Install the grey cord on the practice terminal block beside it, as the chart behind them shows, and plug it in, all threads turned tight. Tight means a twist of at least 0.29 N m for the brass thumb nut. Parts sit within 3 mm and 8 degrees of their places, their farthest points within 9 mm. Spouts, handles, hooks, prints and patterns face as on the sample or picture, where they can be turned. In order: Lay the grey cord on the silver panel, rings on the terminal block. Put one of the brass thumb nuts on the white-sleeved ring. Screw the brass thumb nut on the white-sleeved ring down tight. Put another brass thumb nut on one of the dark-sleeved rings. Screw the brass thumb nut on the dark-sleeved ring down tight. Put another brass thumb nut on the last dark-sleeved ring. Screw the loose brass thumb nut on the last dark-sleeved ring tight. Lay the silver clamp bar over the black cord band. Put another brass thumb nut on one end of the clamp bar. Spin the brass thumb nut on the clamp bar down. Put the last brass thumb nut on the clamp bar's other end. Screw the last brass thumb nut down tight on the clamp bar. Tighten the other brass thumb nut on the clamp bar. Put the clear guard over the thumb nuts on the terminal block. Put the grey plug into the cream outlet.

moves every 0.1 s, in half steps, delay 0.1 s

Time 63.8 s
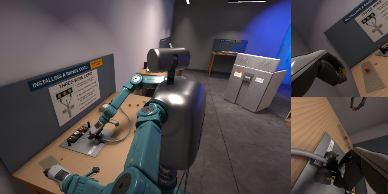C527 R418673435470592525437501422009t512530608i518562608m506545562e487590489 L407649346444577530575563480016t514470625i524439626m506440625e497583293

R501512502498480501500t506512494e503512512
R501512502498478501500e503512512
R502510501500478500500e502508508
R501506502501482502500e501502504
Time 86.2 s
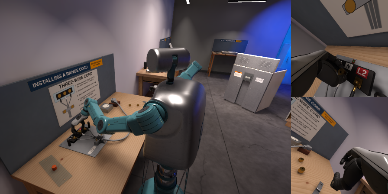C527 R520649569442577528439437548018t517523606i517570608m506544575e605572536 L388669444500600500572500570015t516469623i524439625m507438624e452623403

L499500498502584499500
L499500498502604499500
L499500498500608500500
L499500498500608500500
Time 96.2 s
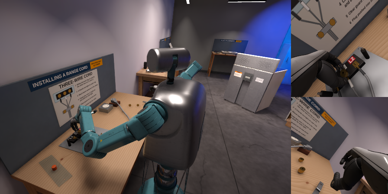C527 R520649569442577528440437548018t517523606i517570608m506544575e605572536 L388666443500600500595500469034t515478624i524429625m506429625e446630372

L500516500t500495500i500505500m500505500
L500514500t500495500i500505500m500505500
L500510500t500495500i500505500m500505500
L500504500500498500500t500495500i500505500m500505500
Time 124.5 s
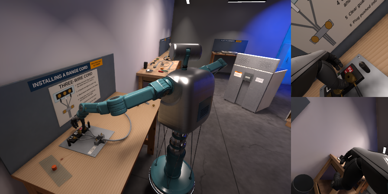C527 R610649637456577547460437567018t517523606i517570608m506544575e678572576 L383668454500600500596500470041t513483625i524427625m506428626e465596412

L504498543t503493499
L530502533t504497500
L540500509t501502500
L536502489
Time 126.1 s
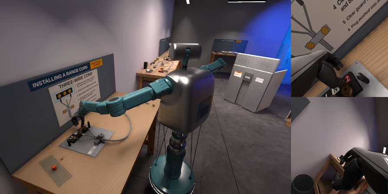C527 R610649637456577547460437567018t517523606i517570608m506544575e678572576 L383668461500600500595500470032t512474624i524427625m506428626e463599415

L527502471t503506501
L512502463t500507501
L496502464t497506500
L482502466t493505500
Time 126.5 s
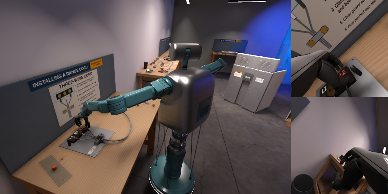C527 R610649637456577547461437567018t517523606i517570608m506544575e678572576 L388668459500600501595500470035t523477625i524427625m506428626e466593410

L467502474
L458502491t490494499
L464500519t493489499
L478500540t497489499
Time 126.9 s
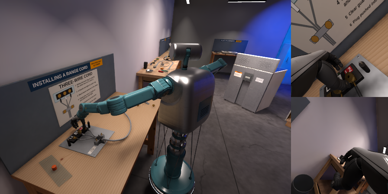C527 R610649637456577547460437566018t517523606i517570608m506544575e678572576 L383669454500600500596500471046t515488625i524427625m506428626e465596412

L504498543t501490499
L528500533
L540502509t504498500
L539504491t504503501
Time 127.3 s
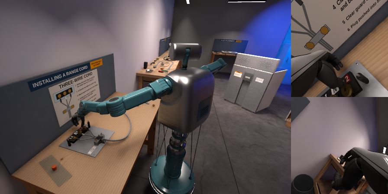C527 R610649637456577547460437567018t517523606i517570608m506544575e678572576 L383668461500600500595500470031t511473623i524427625m506428626e464599415

L528504473t503507502
L512504463t500510503
L497504459t496512502
L482504459t492511501
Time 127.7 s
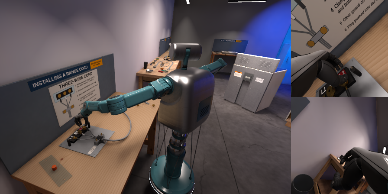C527 R610649637456577547461437567018t517523606i517570608m506544575e678572576 L388668459500600501595501470030t522472624i524427625m506428626e465593410

L468504468t489509501
L456504484t485500500
L461502516t488491499
L476500540t494490499
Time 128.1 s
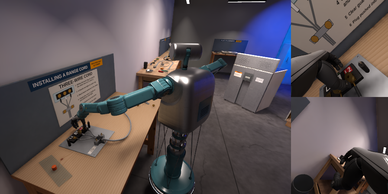C527 R610649637456577547460437566018t517523606i517570608m506544575e678572576 L384669454500600500596500471047t515490625i524427625m506428626e465596412

L506498542t498492499
L528498533t503493500
L541502511t507498500
L541504492t508503501
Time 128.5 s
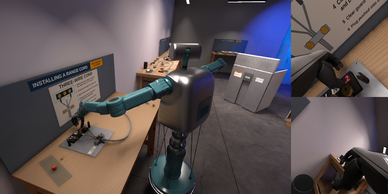C527 R610649637456577547460437567018t517523606i517570608m506544575e678572576 L383668461500600500595500470031t506473623i524427625m506428626e464599415

L530506473t507509502
L514504463t503514503
L498504459t498515503
L484504461t493514502
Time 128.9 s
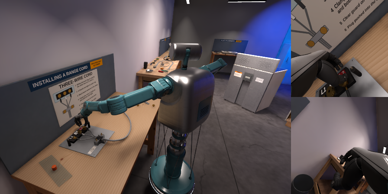C527 R610649637456577547461437567018t517523606i517570608m506544575e678572576 L388668459500600501595501470028t523470623i524427625m506428626e465594411

L468506468t490512501
L459506481t484507500
L461504501t481500500
L471504517t476490500
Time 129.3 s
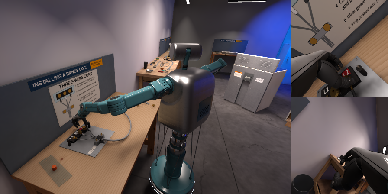C527 R611649638456577546461437567018t517523606i517570608m506544575e678572576 L384668457501600502596500471051t532493624i524427625m506428626e465597412

L494504523t475482500
L518504518t478475499
L533504499t482476497
L534504480t487482496
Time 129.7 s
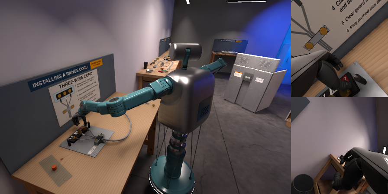C527 R610649637456577546460437567018t517523606i517570608m506544575e678572576 L384669463501600501596500471045t516487625i524427625m506428626e464599415

L522502467t490488497
L506502457t490496498
L490502453t489499499
L478504452t486503499
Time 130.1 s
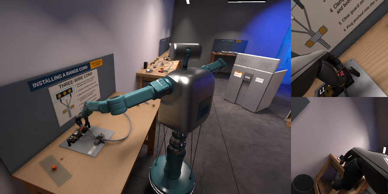C527 R610649638456577546461437567018t517523606i517570608m506544575e678572576 L389669460500600502596500471027t517469623i524427625m506428626e465594411

L465504458t482504499
L458504464t478503499
L479506456t475500498
L505506446
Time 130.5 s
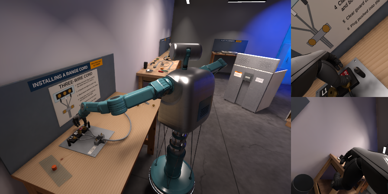C527 R611649638456577546461437567018t517523606i517570608m506544575e678572576 L385668459501600503596500471038t528480624i524427625m506428626e465597412

L525506451t470496497
L536506465t467501498
L533504478t461506497
L520498490t465506497
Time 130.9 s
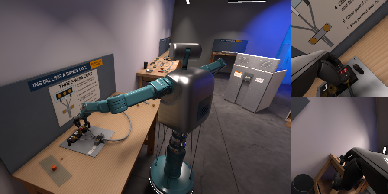C527 R610649638456577546461437567018t517523606i517570608m506544575e678572576 L389669457500600502596500472031t528473623i524427625m506428626e466592409

L512498511t497502500
L505498509t515502503
Lt517500503
Lt512500502
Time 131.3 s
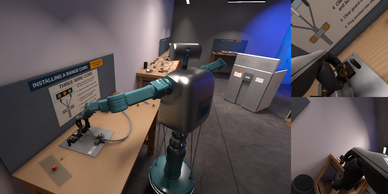C527 R610649637456577546460437567018t517523606i517570608m506544575e678572576 L392668455500600500596500471037t502479623i524427625m506428626e467589408

Lt506500501
hold
L501502502
L501502502
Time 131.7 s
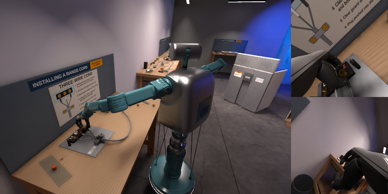C527 R610649637456577547460437567018t517523606i517570608m506544575e678572576 L392668456500600500596500470037t514479624i524427625m506428626e467589408

hold
hold
hold
L501502502499466498500t501498500m500501500
L501504502500432500500t501491498i500504499m500505498
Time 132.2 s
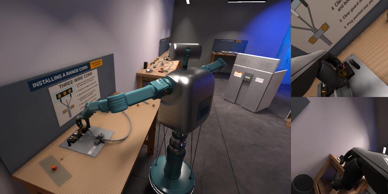C527 R610649637456577547460437567018t517523606i517570608m506544575e678572576 L392669456500600500596500470037t514479624i524427625m506428626e467589408

L499504502501412502500t501498500i500501500m500501500
L498502501501402502500t501489497i499506499m500505498e479556542
L498500501500394500500t500502501i500500501m500500501
L499498502498390501500t500498501i500503501m500504501
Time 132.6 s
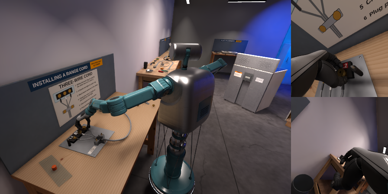C527 R610649637456577547460437567018t517523606i517570608m506544575e678572576 L392670456500600501596500528028t516473624i524430625m506431625e464597413

L501500502498408499500t500505501i500503500
L502502501498448499500i500506500m500505500
L502500499500482500500i500506500m500506500
Li500505500m500501500
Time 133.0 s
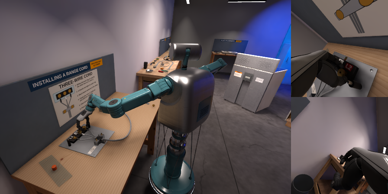C527 R610649637456577547460437567018t517523606i517570608m506544575e678572576 L392669456500600500562500578026t515475624i523434625m506434626e460609426

L502502499i500506500
Lt500495499i500503499m500505498
Lt501480495i498510496m499511495
Lt503467488i497516493m499518492
